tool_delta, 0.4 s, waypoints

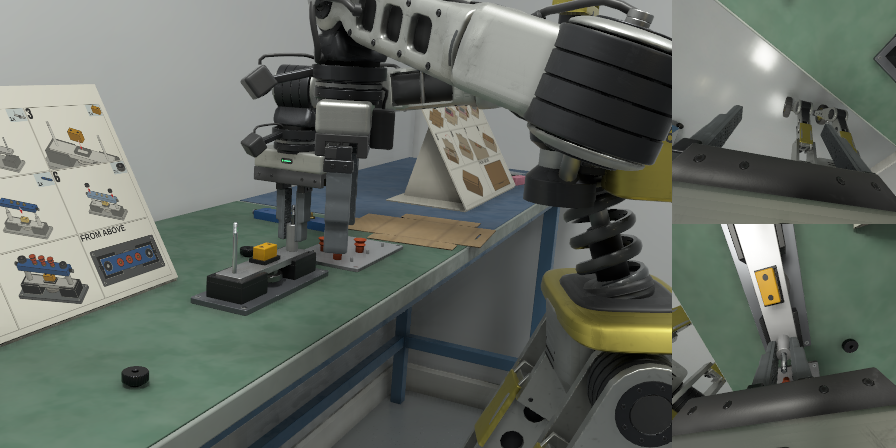R -50 262 1105, 0 100 0, -89 0 46, 17. L 13 164 729, 0 100 0, 8 0 100, 110. Base. Camera 331, 1 22 98, 100 -5 0

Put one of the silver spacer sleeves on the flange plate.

R500500501500500500515 L500500500 B500500500
